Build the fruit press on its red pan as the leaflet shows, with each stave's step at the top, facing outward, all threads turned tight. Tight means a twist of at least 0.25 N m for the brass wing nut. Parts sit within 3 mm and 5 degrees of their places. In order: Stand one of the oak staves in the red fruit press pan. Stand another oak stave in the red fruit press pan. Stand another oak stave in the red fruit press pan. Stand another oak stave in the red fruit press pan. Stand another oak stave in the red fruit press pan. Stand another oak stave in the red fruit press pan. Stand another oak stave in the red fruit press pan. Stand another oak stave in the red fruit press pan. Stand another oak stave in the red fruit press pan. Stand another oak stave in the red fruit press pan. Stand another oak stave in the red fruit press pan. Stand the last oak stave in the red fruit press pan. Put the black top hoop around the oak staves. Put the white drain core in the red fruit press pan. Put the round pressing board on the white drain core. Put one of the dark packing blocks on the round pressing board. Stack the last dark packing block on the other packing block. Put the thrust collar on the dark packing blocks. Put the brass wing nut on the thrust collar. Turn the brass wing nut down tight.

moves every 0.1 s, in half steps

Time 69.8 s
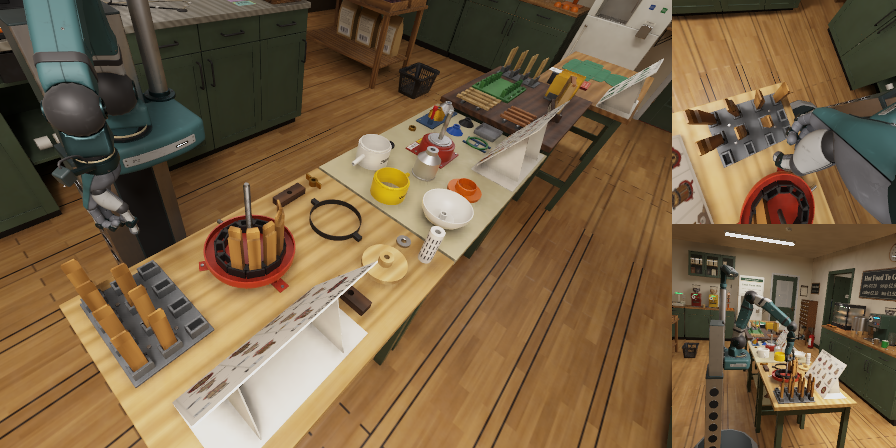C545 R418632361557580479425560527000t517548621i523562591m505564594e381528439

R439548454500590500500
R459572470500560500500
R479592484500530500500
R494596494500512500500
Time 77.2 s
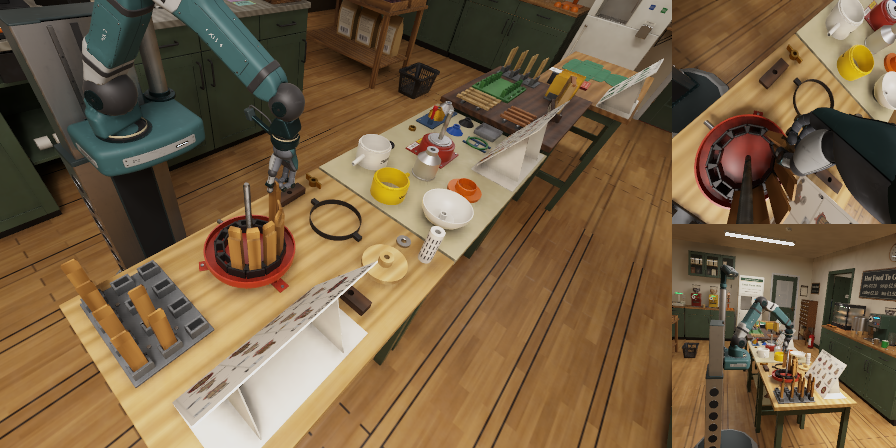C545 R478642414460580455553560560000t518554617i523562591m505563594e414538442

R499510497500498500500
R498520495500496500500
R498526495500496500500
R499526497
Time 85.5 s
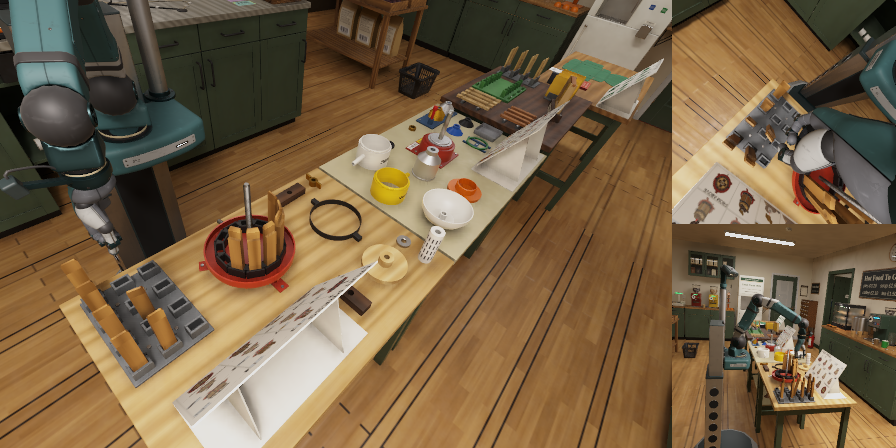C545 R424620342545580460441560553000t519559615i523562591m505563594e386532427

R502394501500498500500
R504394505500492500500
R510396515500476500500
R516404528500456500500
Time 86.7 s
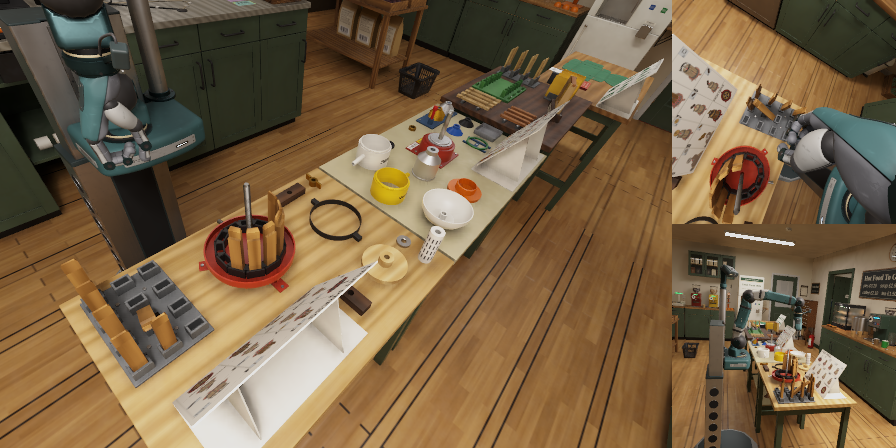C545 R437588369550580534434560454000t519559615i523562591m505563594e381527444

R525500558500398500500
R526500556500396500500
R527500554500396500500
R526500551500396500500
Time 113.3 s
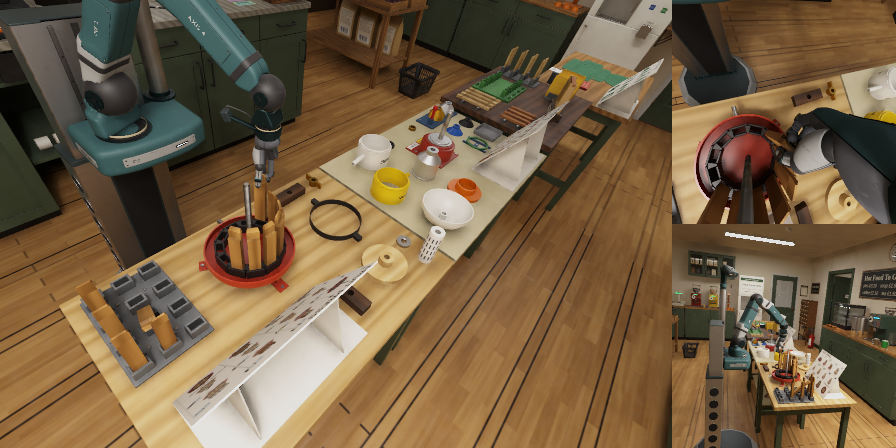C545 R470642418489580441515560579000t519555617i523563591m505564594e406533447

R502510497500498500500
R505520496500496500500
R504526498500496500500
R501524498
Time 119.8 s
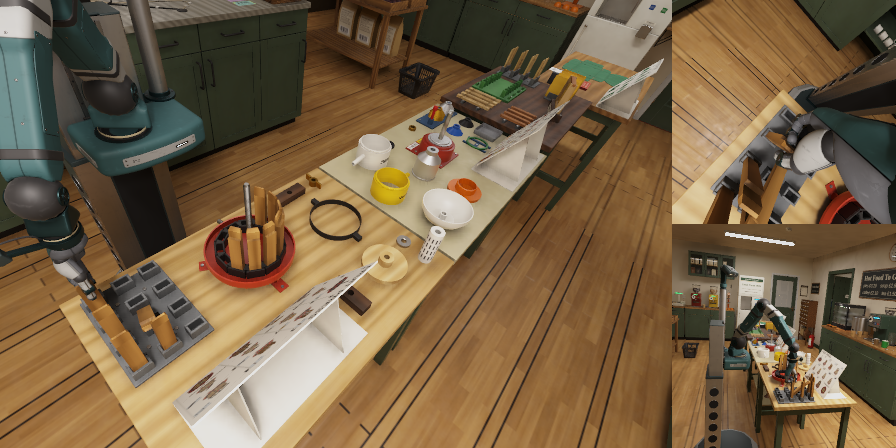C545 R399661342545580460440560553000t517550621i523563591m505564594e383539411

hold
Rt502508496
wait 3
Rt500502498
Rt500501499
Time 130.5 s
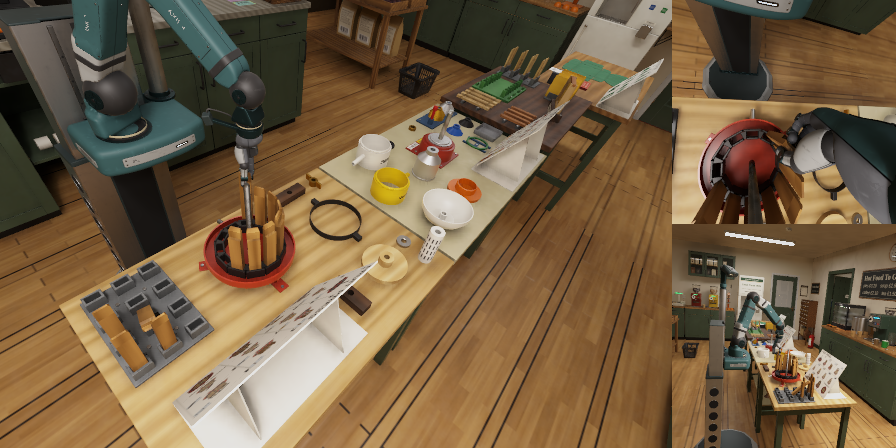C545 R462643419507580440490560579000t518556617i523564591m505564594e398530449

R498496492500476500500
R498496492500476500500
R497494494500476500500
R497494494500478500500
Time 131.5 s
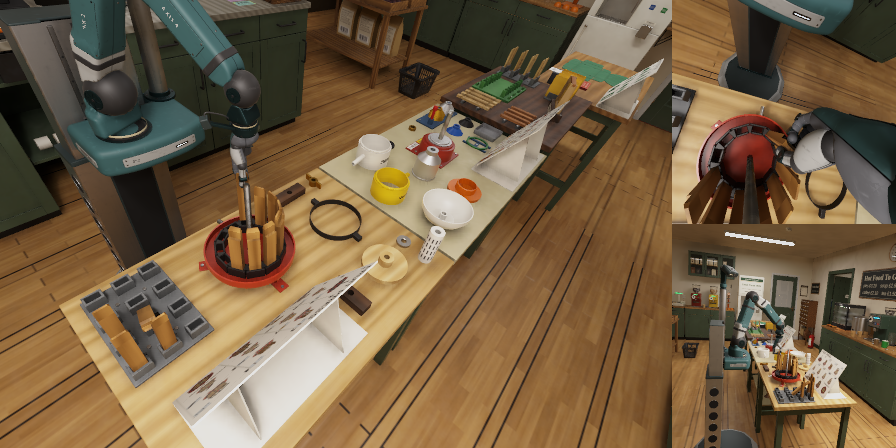C545 R461642417520580443473560575000t518556617i523564591m505564594e396529449

R505520503500498500500
R505526503
R502526501
R498526499
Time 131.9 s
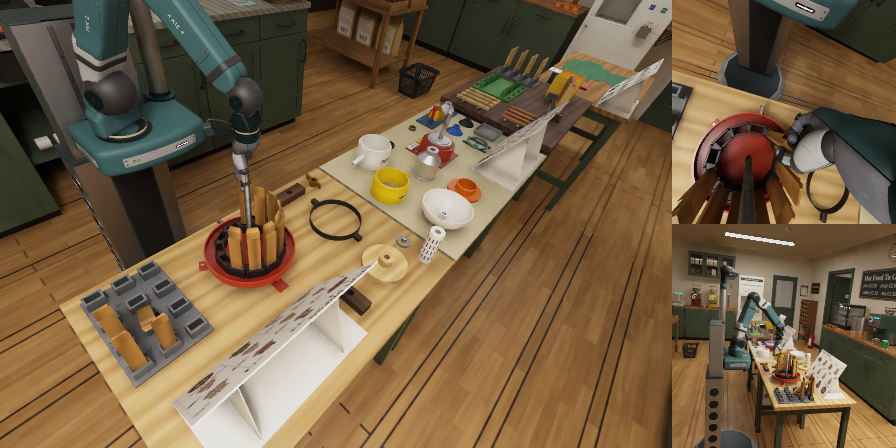C545 R462646417521580444472560575000t518556617i523564591m505564594e399530448

R498528499500502500500
R500530500500504500500
R500530500500506500500
R500520500
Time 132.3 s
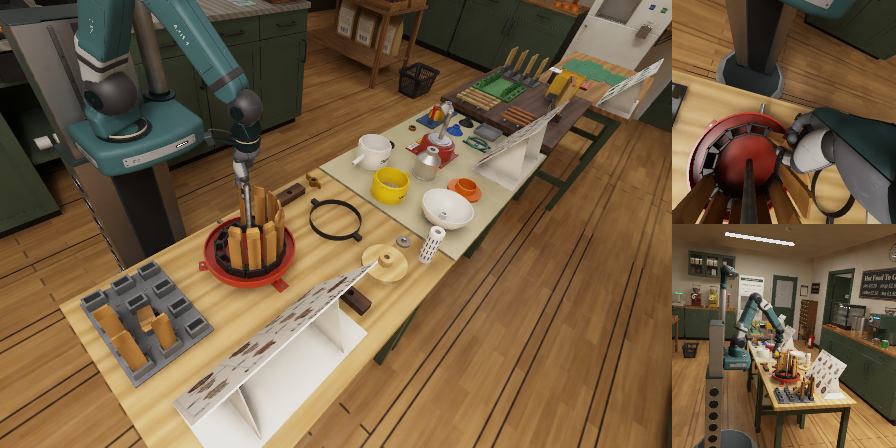C545 R462653417519580443474560576000t518556617i523564591m505564594e403532446

hold
Rt501504498
Rt500503498
Rt502489505
Rt500476508
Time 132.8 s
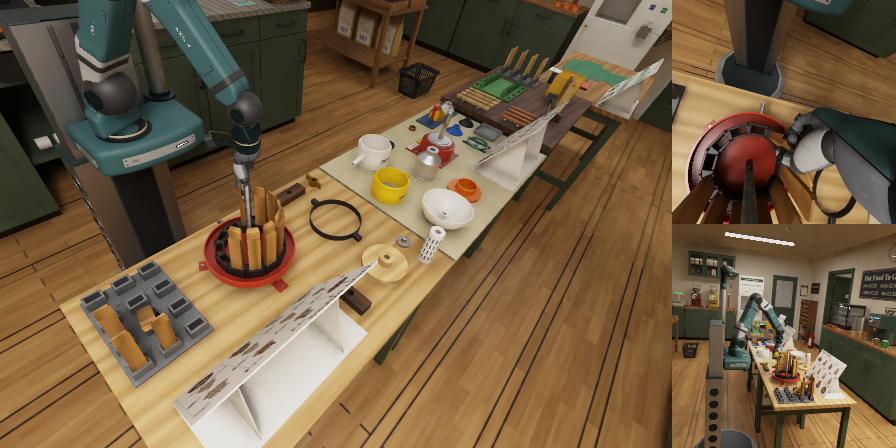C545 R462654417519580443475560576000t519553618i523563591m505564593e404532446

Rt499471509
Rt503482505m500500499
Rt504500500
Rt502512497
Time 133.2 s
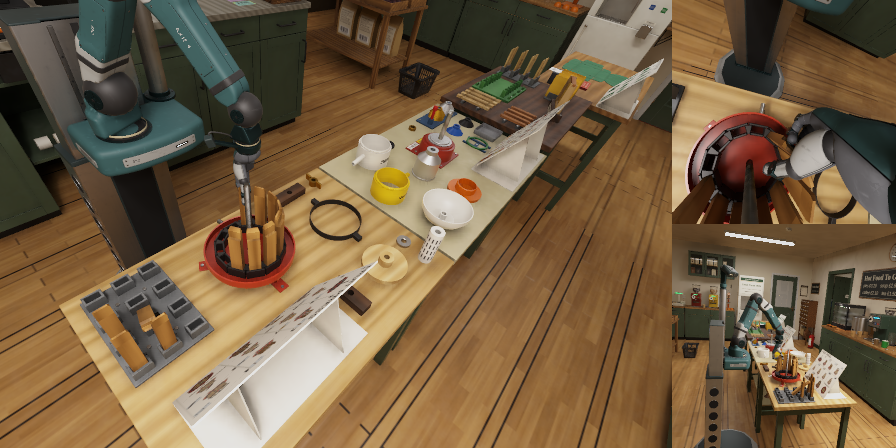C545 R462654417519580443475560576020t521529627i523563591m505564593e404532446

Rt498515496
Rt496511497
Rt496506499
Rt497503499
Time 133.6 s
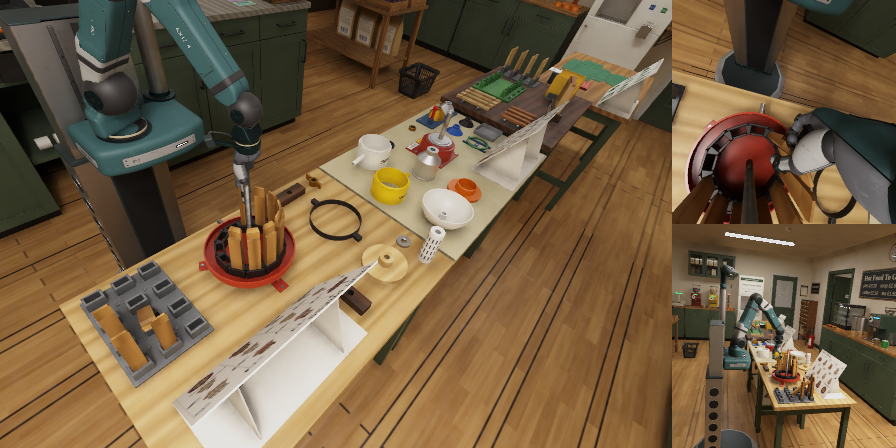C545 R462654417519580443475560576005t518544623i523563591m505564592e404532446

hold
hold
R500476500t500502499
R498446499t500503499
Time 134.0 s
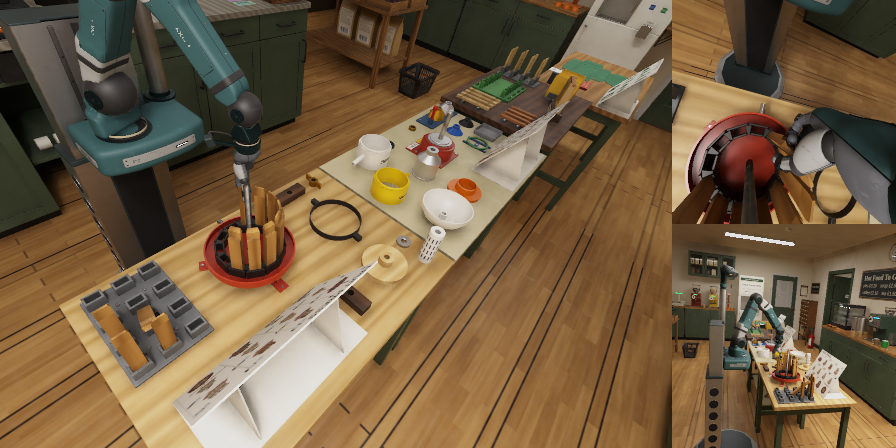C545 R462654417519580443475560576003t517546622i523563591m505564592e403532446

R498416499500504500500
R496402495500508500500t501503499
R490396485500526500500
R483402474500548500500
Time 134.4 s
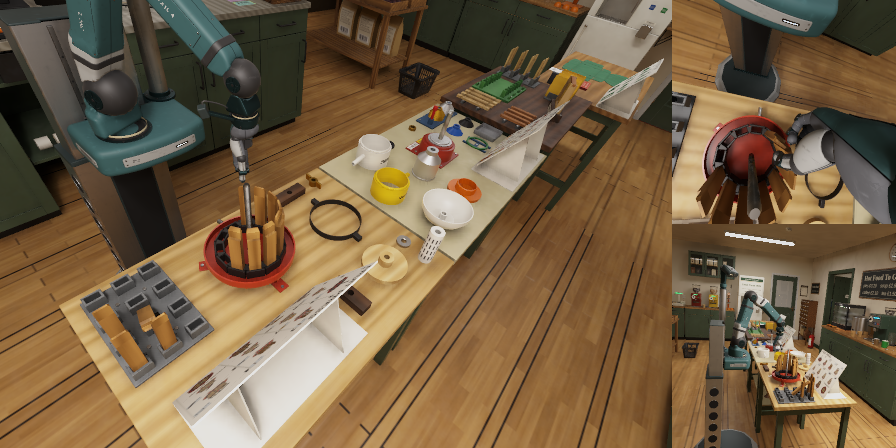C545 R461636416517580442478560577000t517549621i523563591m505564592e391528450

R471426458500578500500
R463456447500602500500
R459480442500614500500
R458494444500614500500
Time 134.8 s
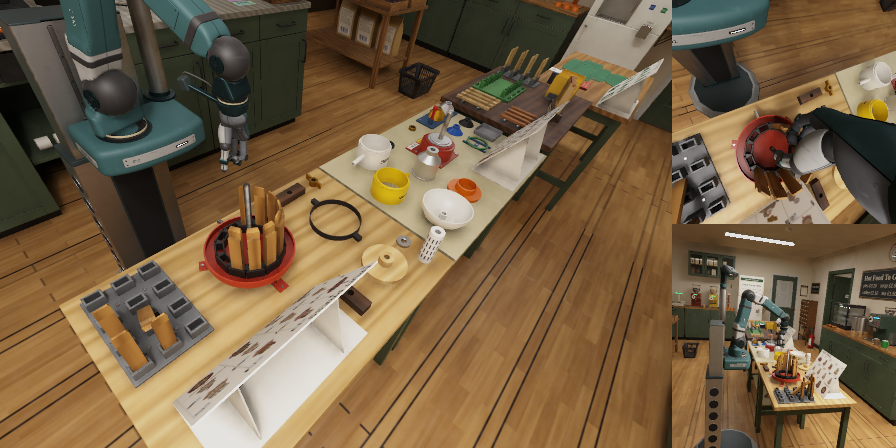C545 R453623406477580445532560573000t517550621i523563591m505564592e387527449

R459500447502616501500
R461500448500616500500
R462500449500616500500
R463500452500614500500
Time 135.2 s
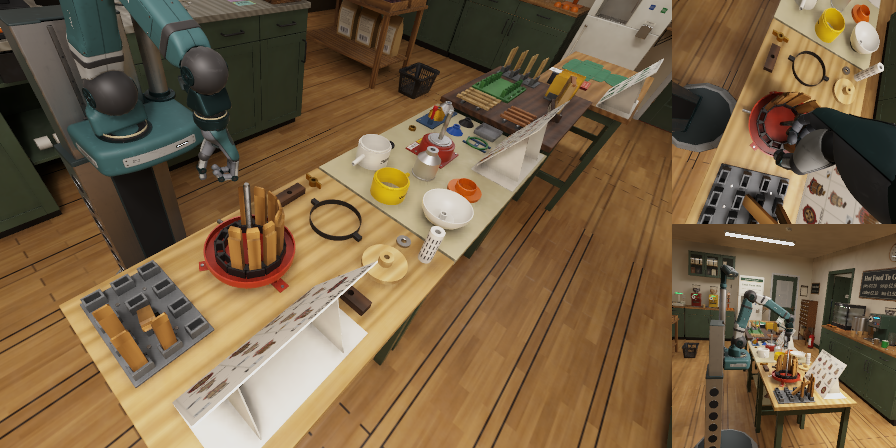C545 R443623397443580480575560527000t517550621i523563591m505564592e387528446

R465500453500614500500
R467500454500614500500
R469500453498614499500
R472500452498612499500
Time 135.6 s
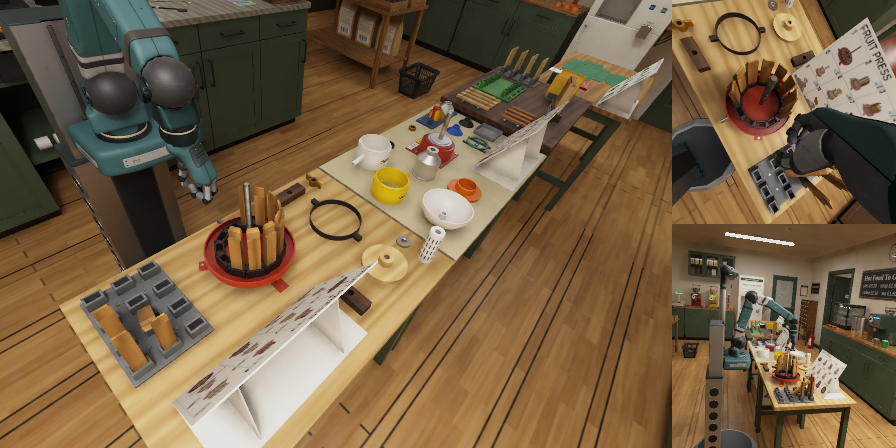C545 R436623389446580528571560464000t517550621i523563591m505564592e387528442

R473500450500610500500
R473500450500610500500
R474500449500608500500
R477500448498608499500
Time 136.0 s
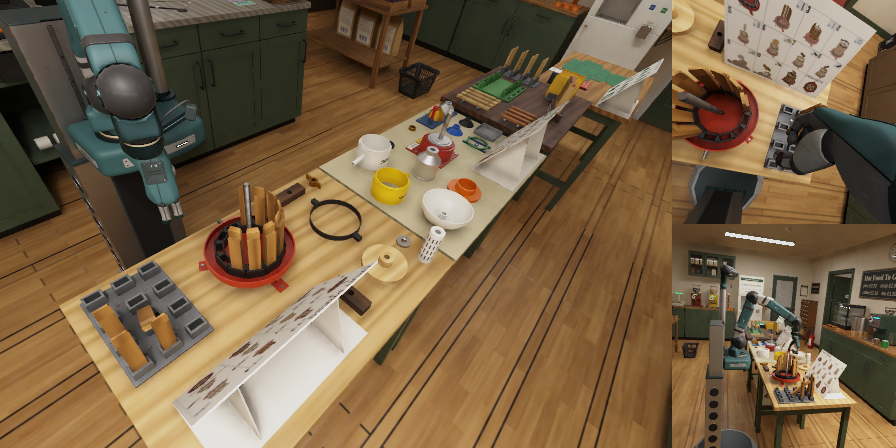C545 R432623380481580558524561424000t517550621i523563591m505564592e385529438

R478502446498606499500
R477502443500604500500
R476500441500604500500
R476500441500602500500
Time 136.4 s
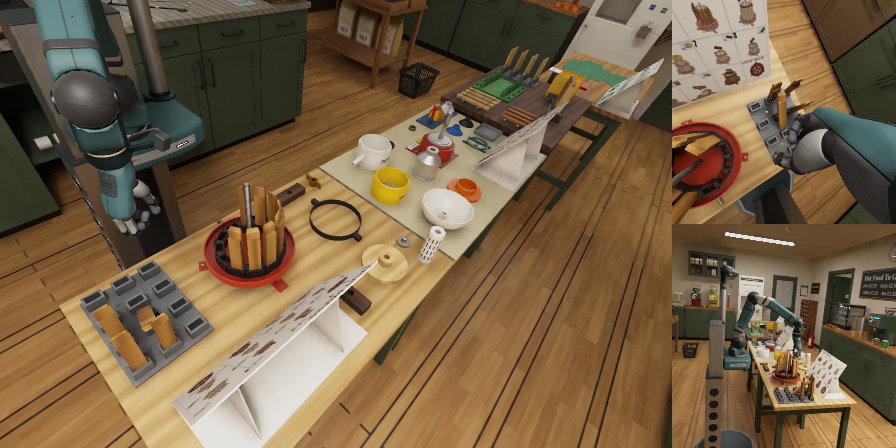C545 R429623368526580555466560428000t517550621i523563591m505564592e384530435

R476500441500602500500
R477500439500600500500
R475500435498600499500
R472502436498600499500
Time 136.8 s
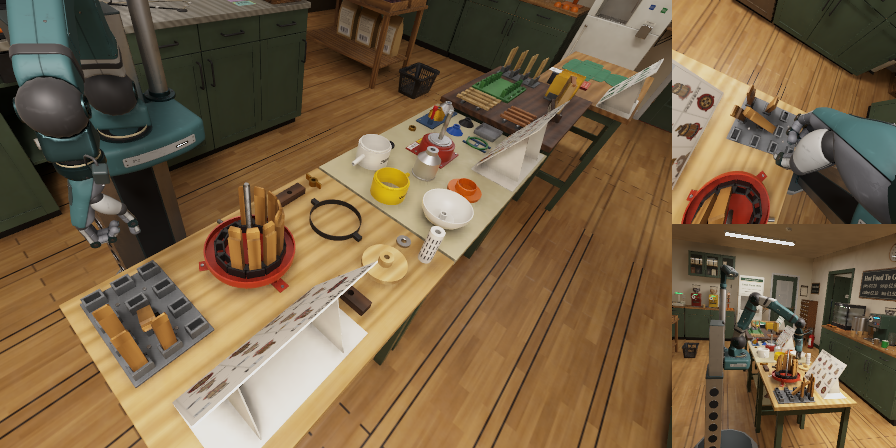C545 R425623356553580529430560462000t517550621i523563591m505564592e384531430

R470500435500600500500
R470502435500598500500
R468508434500598500500
R466522437500594500500
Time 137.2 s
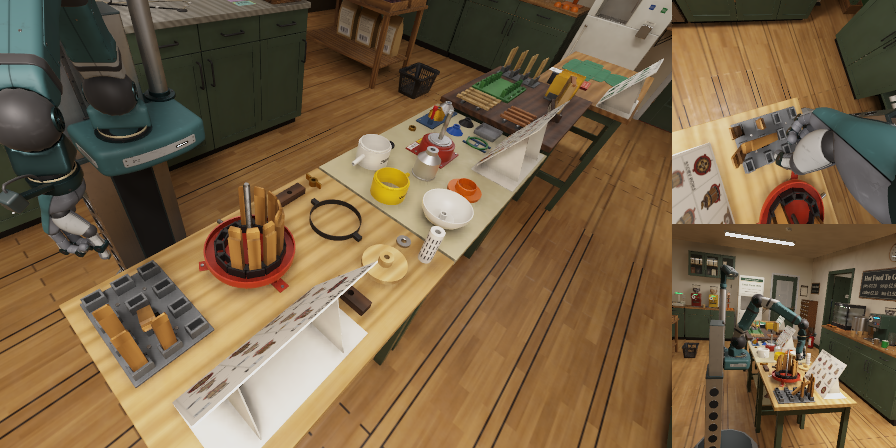C545 R418624339558580483423560523000t517550621i523563591m505564592e385533424

R472552448500578500500
R480584461498556499500
R489602480498532499500
R495606493
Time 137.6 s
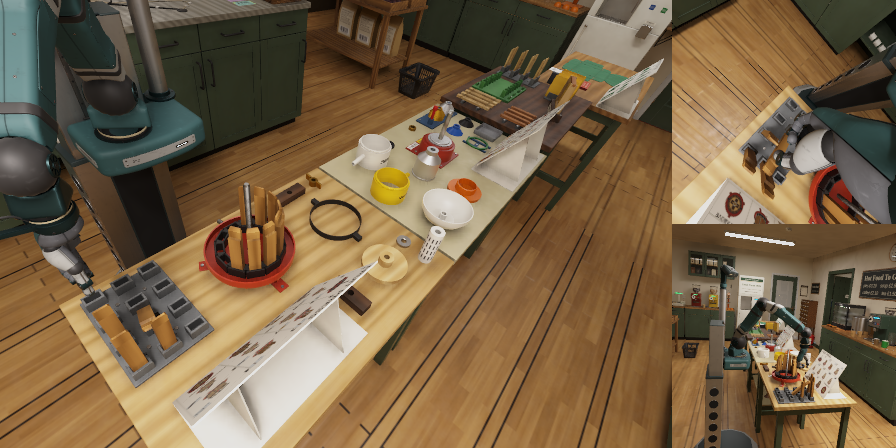C545 R414636330546580461439560552000t518550621i523563591m505564592e386539414

R500602500500502500500
R501594503
R501578503
R499558502
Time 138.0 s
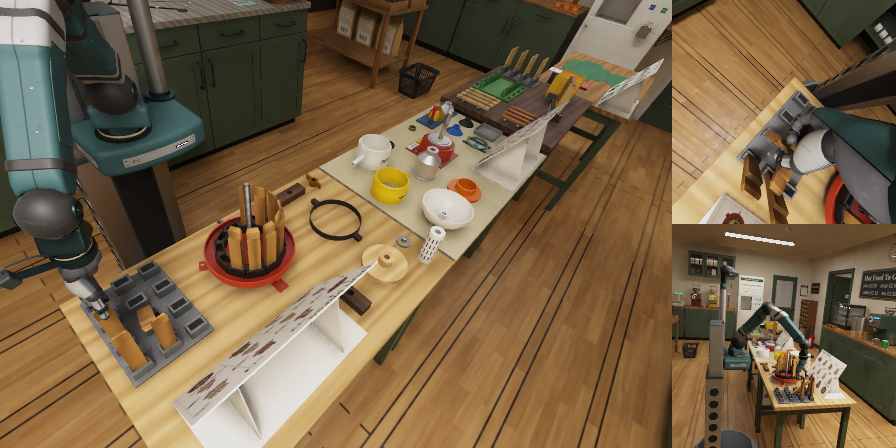C545 R413658330545580460440560553000t518550621i523563591m505564592e389545405

R499530502
R500510500
hold
hold
Rt501508496
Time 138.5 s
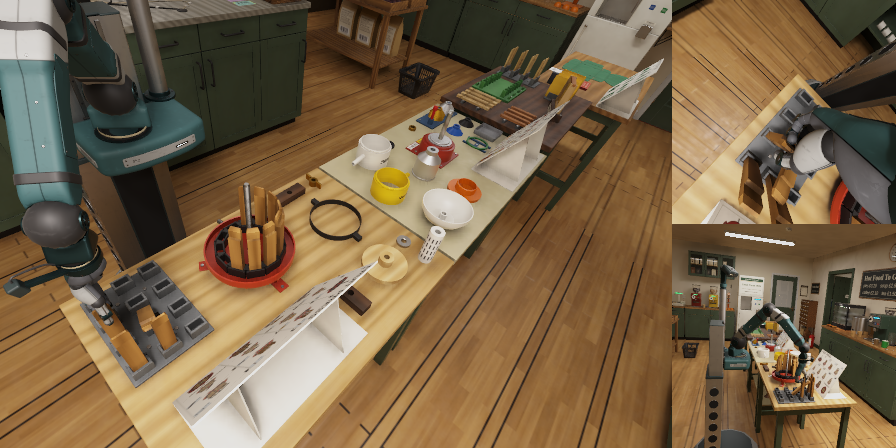C545 R413662330545580460440560553000t518550621i523563591m505564592e390546404

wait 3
Rt500502498
Rt500501499
Rt500500499
hold
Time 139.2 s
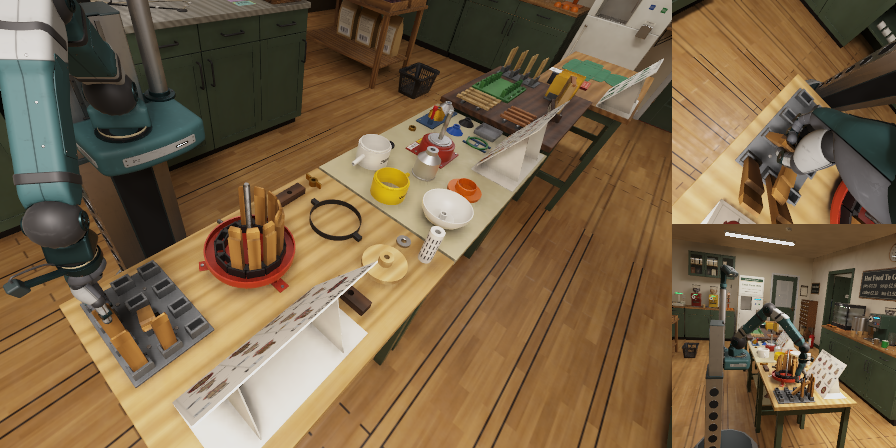C545 R413662330545580460440560553000t518554618i523563591m505564592e390546404

hold
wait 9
R500478500
R500450500
R500420500t502507496
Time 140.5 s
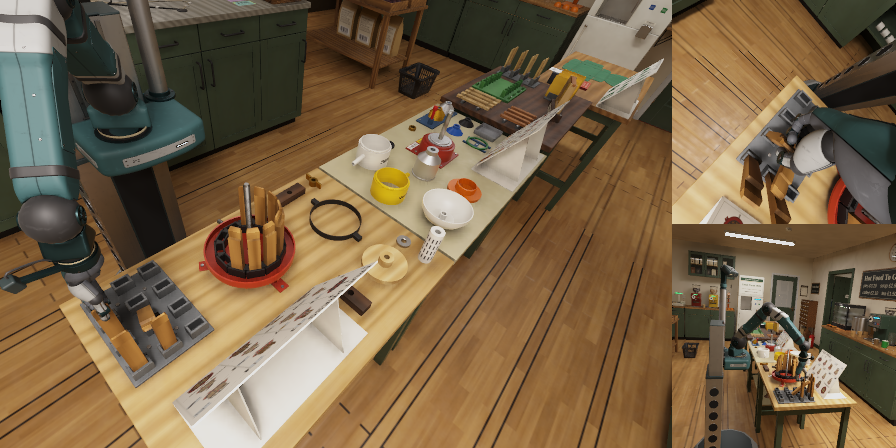C545 R413657330545580460440560553000t518554617i523563591m505564592e389544406

R501402503500498500500t502506497
R505394512500480500500
R511400525500458500500
R519434543500430500500
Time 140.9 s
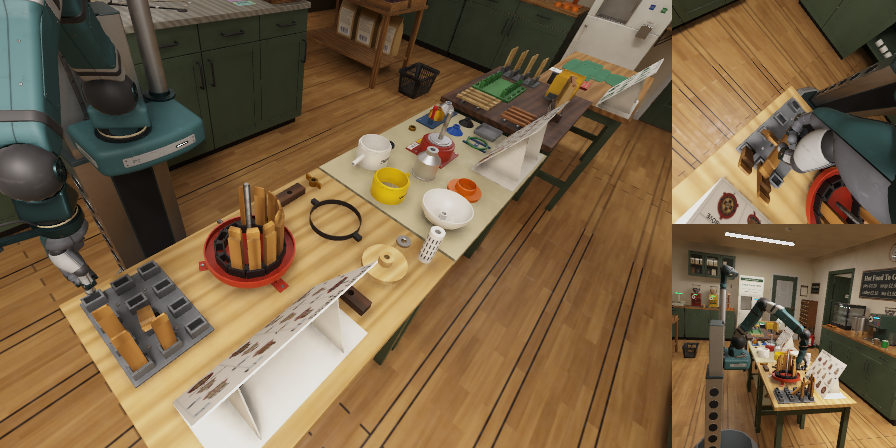C545 R414637332550580466434560544000t520560614i523563591m505564592e386537416

R524472555500408500500
R526496560502396501500
R525500562502394501500
R523502561500394500500
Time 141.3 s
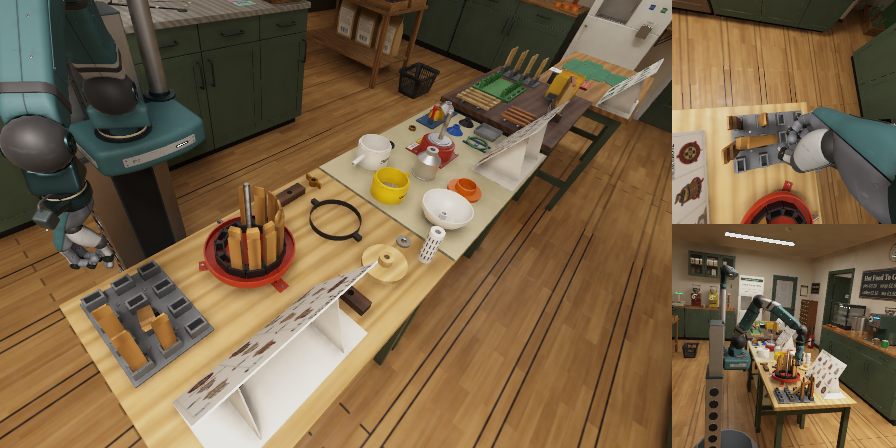C545 R420633346560580506420560492000t520560614i523563591m505564592e385534423

R520502562500392500500
R518502561500392500500
R518500558500392500500
R517500555500390500500
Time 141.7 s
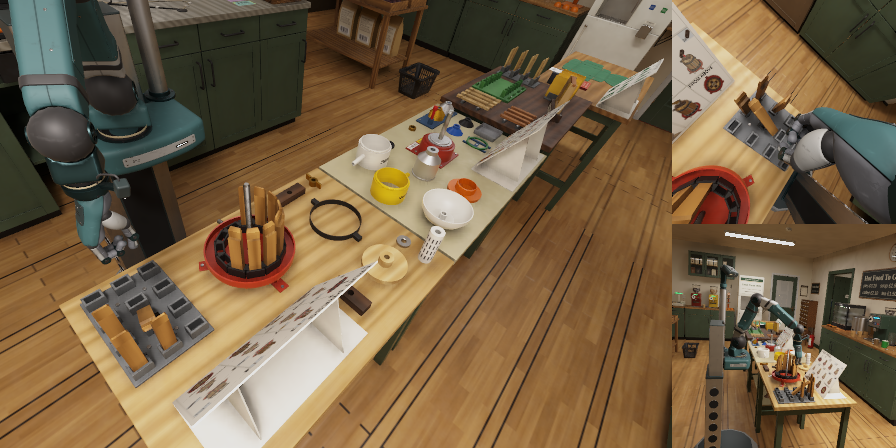C545 R423633360539580545448560439000t520560614i523563591m505564592e385532428

R515500555500388500500
R514500552500388500500
R515502550502386501500
R516502548502386501500
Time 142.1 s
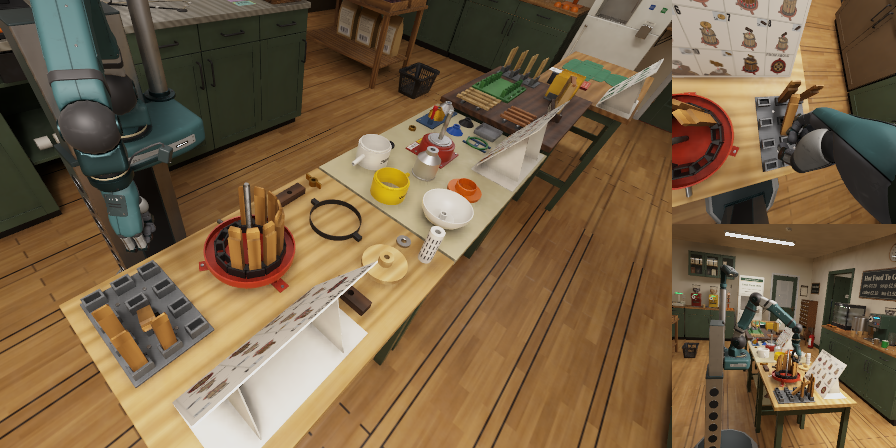C545 R425634371495580560507560420000t520560614i523563591m505564592e386531431

R517502547500384500500
R518500545500382500500
R521500544500382500500
R523500541500380500500
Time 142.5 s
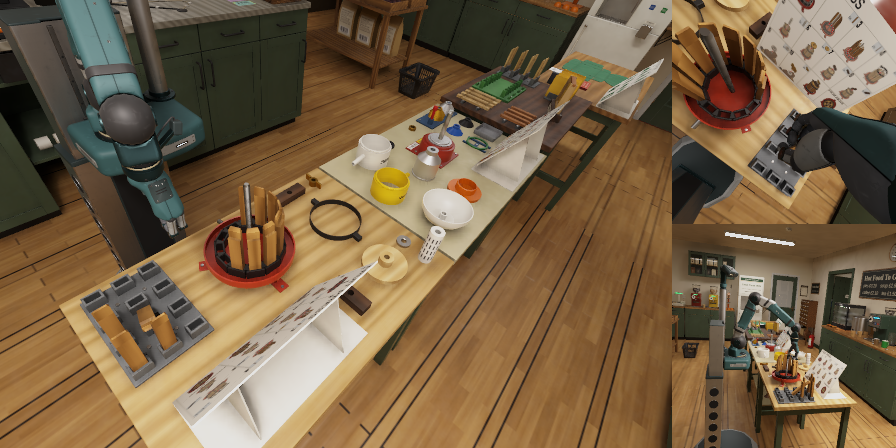C545 R427634380452580536564560452000t520560614i523563591m505564592e388530435

R525502542500380500500
R527500541500378500500
R531502543502378501500
R533502544502378501500
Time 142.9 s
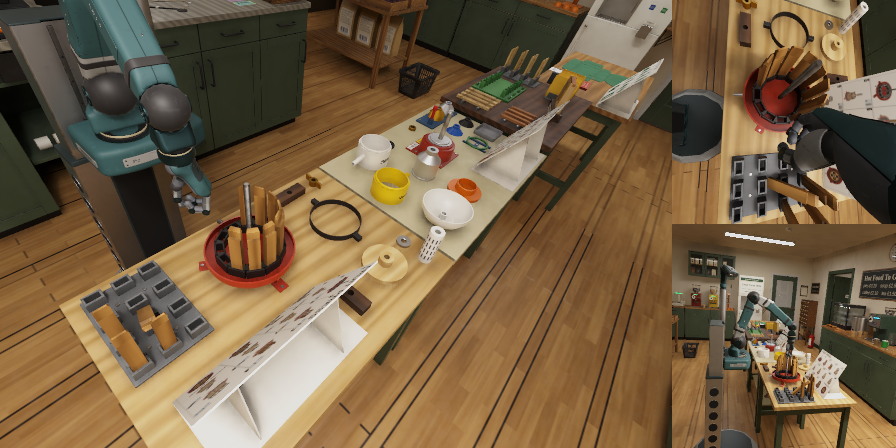C545 R431634385441580493580560509000t520560614i523563591m505564592e389529440

R533502544500378500500
R534500545500376500500
R537500548500376500500
R538502551500378500500
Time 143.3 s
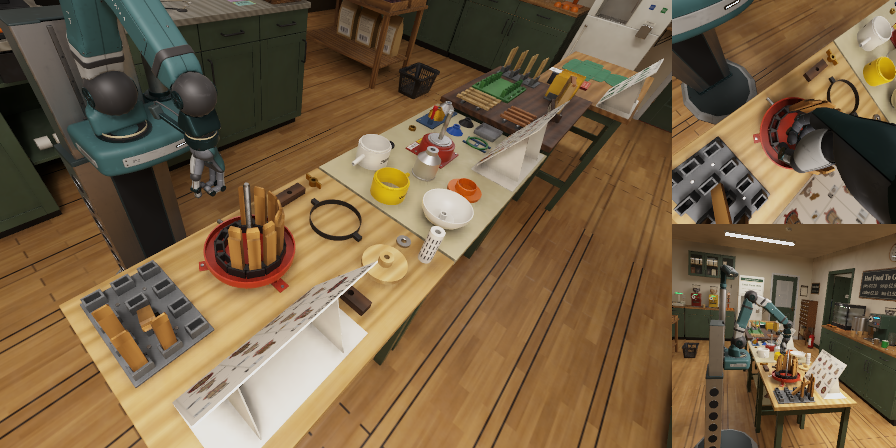C545 R441634394473580446537560571000t520560614i523563591m505564592e388528445

R538502554500378500500
R537500556500378500500
R536502557502380501500
R531508554500390500500
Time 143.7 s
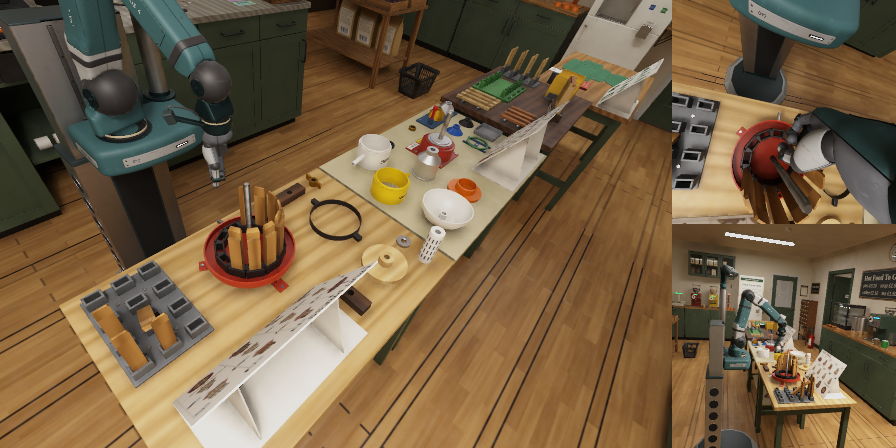C545 R450635406523580444470560574000t520560614i523563591m505564592e385527450

R527518550500402500500
R516532532500436500500
R508544514500470500500
R502534504
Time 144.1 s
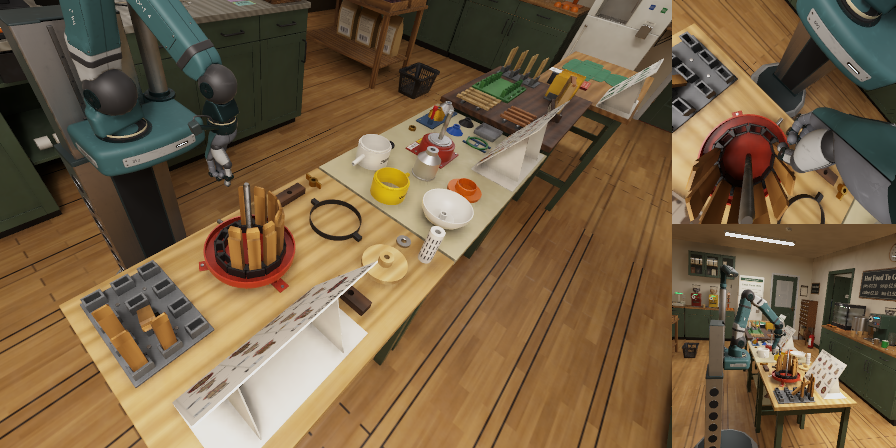C545 R455641413546580461439560551000t520560614i523563591m505564592e387527450

hold
hold
hold
hold
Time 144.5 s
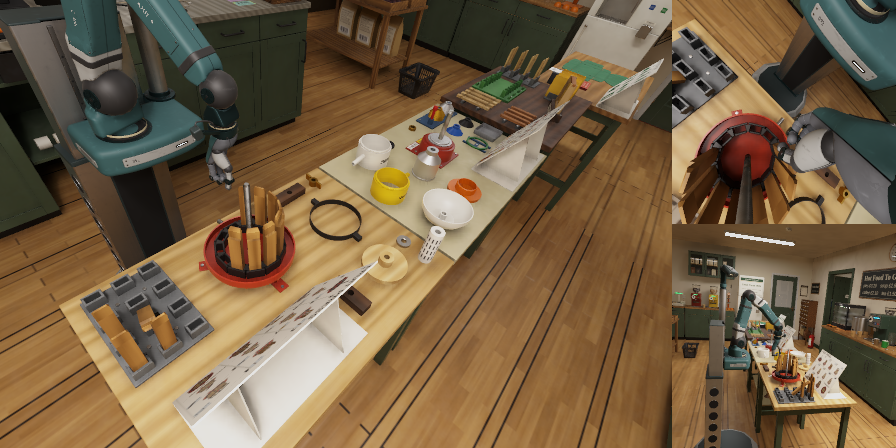C545 R455642414547580461439560551000t520560614i523563591m505564592e388528450

R501476498t511503499i500509510m500509513
R499450497500502500500t529510493m500510512
R496434491500516500500t539520482i500508507m500509509
R489436482500536500500t533529469m500505504
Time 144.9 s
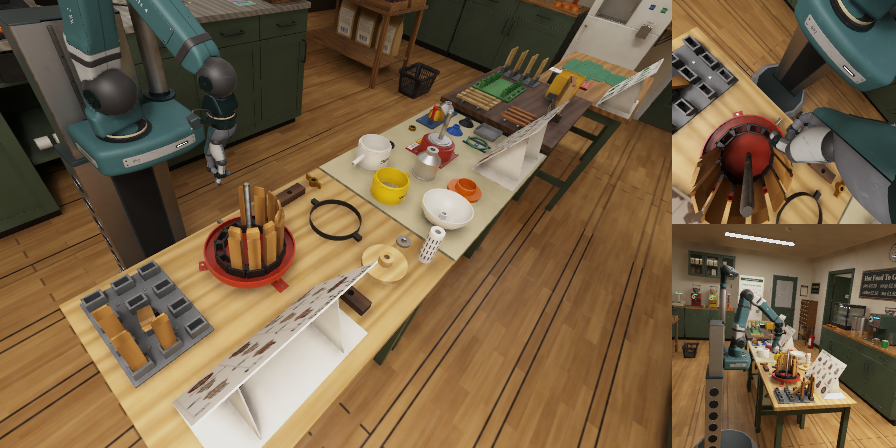C545 R455634413545580460441560553000t548569609i523571601m505573604e383527452

R482460467500564500500t517527470
R475488454500588500500t505517481
R471504449502602501500t498508493
R471506449500606500500
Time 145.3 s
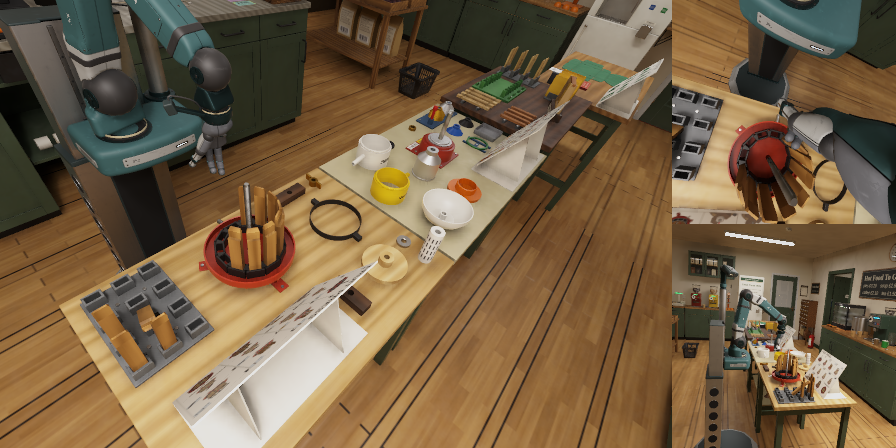C545 R449629404516580442478560577000t565595580i523572601m505575607e383527451

R468506452500608500500
R468506452500608500500
R468506454500608500500
R469504457500608500500
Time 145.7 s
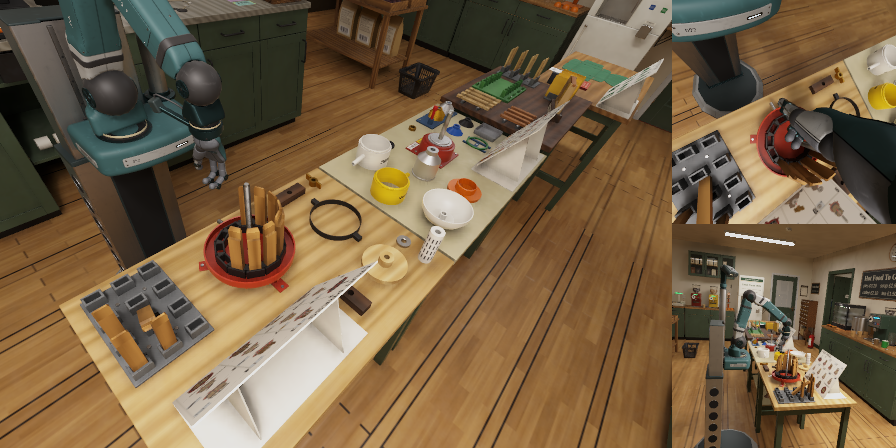C545 R442630395477580445530560574000t564596580i523572601m505575607e387528446

R469504457500608500500
R471504458500608500500
R473506459500610500500
R473504462498608499500
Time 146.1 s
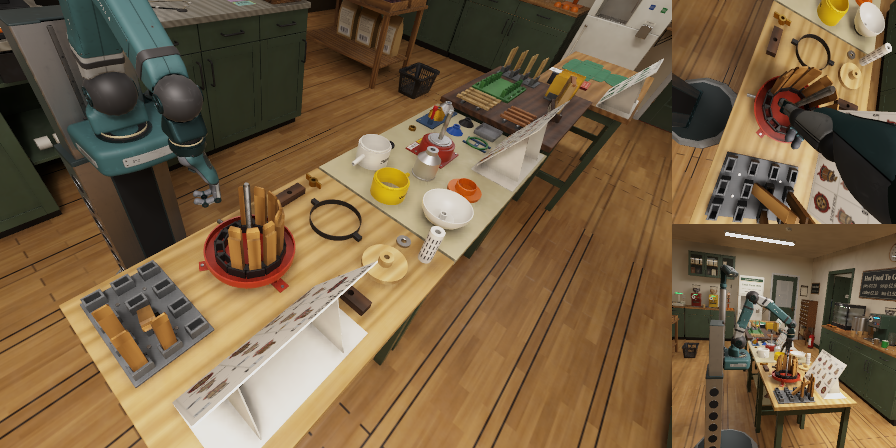C545 R434632387442580482576560524000t564596580i523572601m505575607e389529441

R473506462498608499500
R475504463498608499500
R478504462500608500500
R480504461500606500500
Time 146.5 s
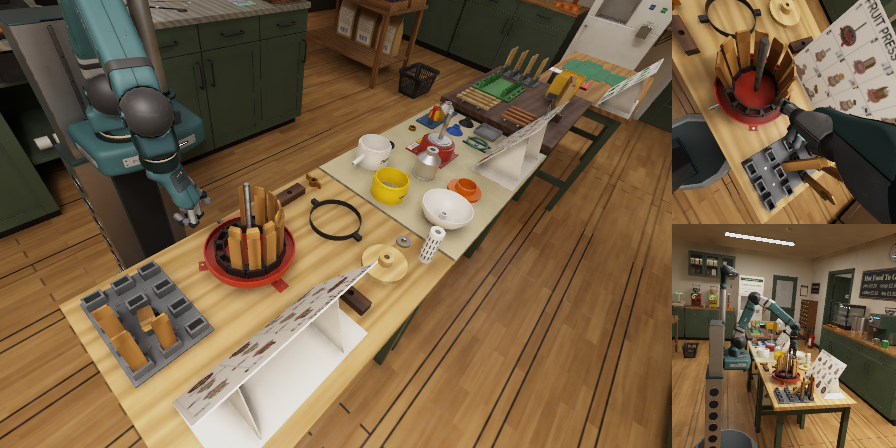C545 R429633381446580527571560464000t564596580i523572601m505575607e389530436

R481506460500604500500
R481506460498604499500
R481506460498604499500
R484504459500602500500
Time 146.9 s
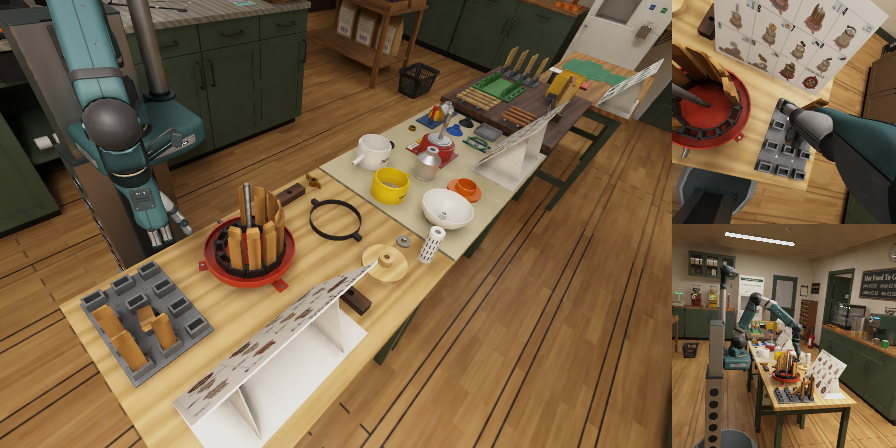C545 R426634374479580556528560425000t564596580i523572601m505575607e387531432

R485504457500602500500
R484506454500602500500
R484506452498600499500
R484504452498598499500
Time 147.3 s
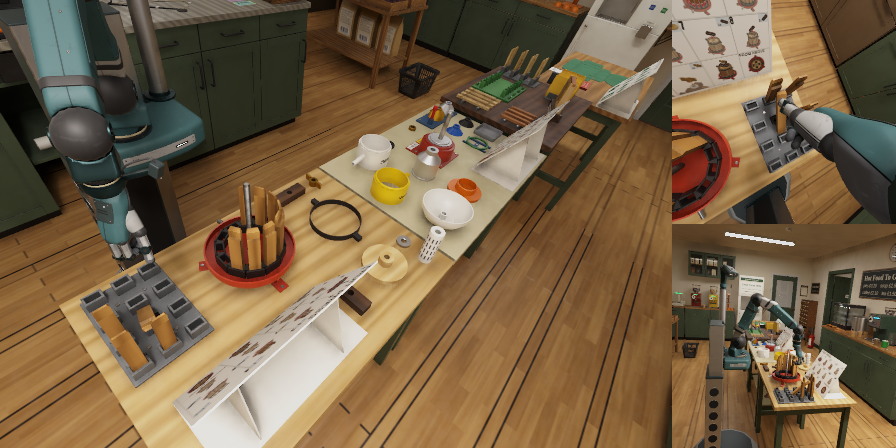C545 R424635364522580556471560426000t564596580i523572601m505575607e386532428

R485504450500598500500
R485506450500596500500
R483506449500596500500
R481504448500596500500
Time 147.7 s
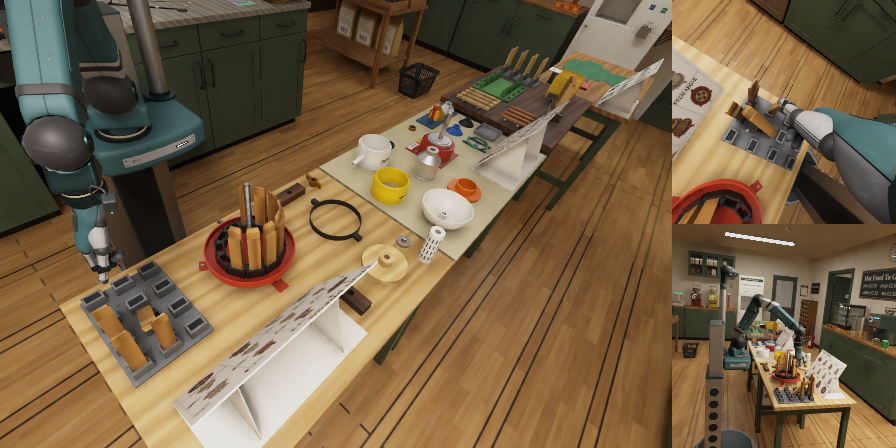C545 R423636354550580534434560455000t564596580i523572601m505575607e386533424

R481506448500594500500
R479506447500594500500
R478506446500594500500
R478506446498592499500
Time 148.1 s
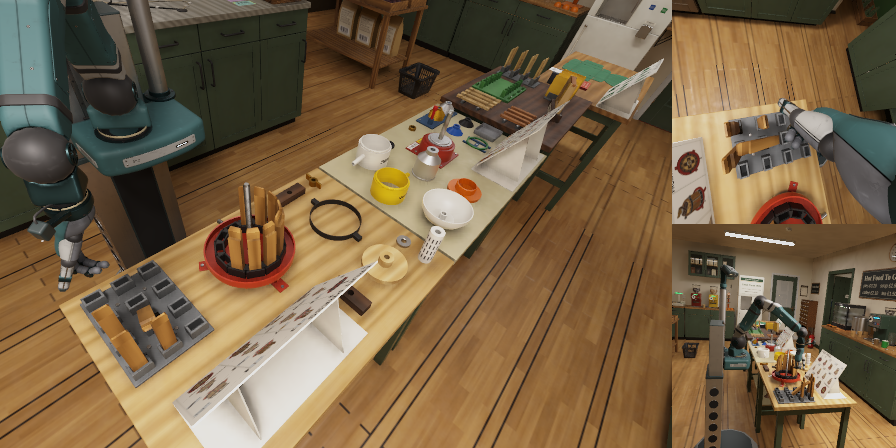C545 R418637341559580491421560513000t564596580i523572601m505575607e386535419

R477512448500590500500
R478520453500582500500
R484536471500554500500
R493544487498524499500
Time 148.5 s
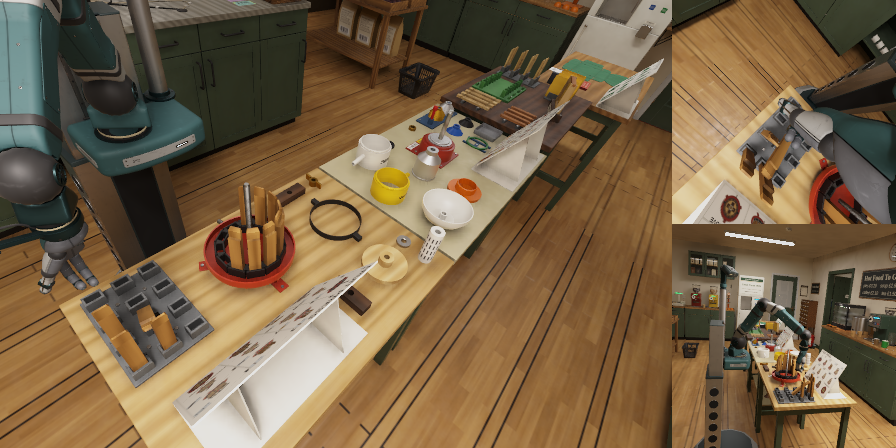C545 R413641330546580461439560552000t564596580i523572601m505575607e387539413

R497532498
R500512500500502500500
R500500500
hold
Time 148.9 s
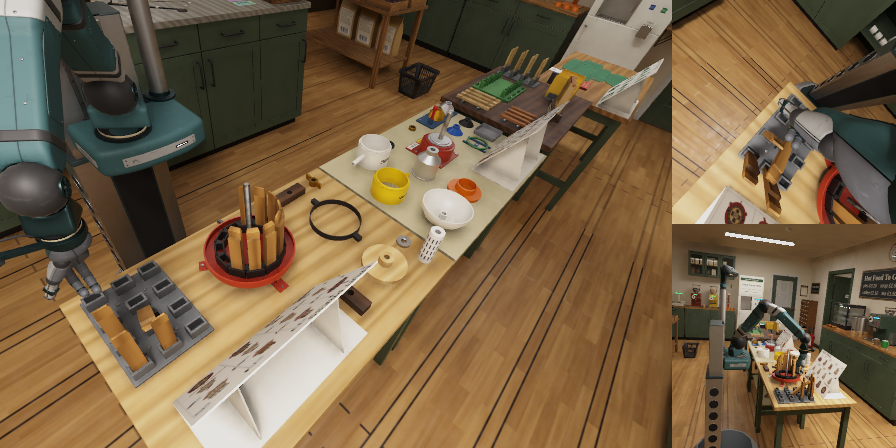C545 R413645330544580460441560554000t564596580i523572601m505575607e387540411

R500500500t505493504
Rt501494503
Rt501494502
Rt520478505
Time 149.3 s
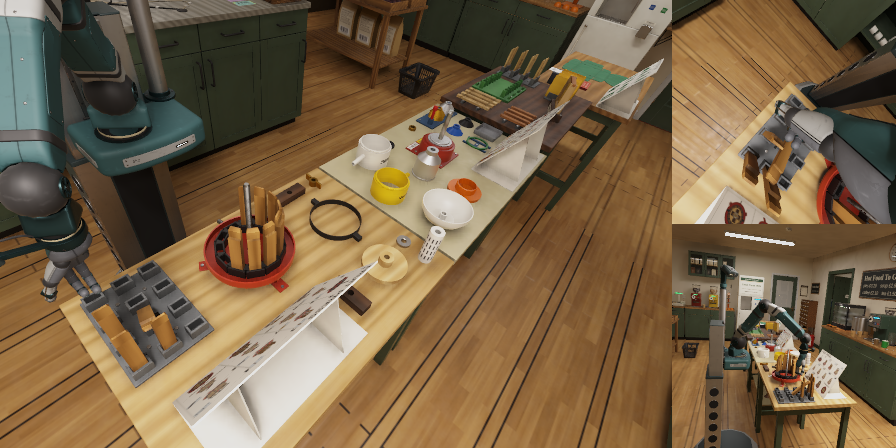C545 R413645330545580460441560554000t566589583i523572601m505575607e387540411

Rt522479505
Rt520478504
Rt515473503
Rt511473503
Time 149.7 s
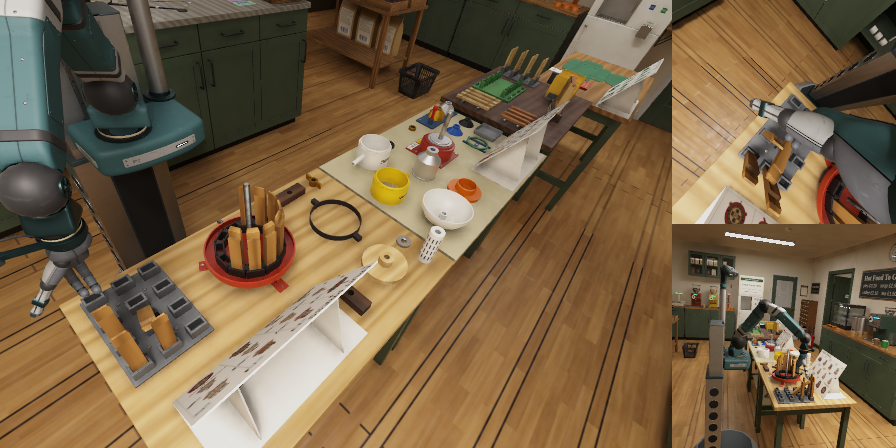C545 R413645330545580460441560554000t593558589i523572601m505575607e387540411

Rt510473501
Rt508473499
Rt507472497
Rt504472497
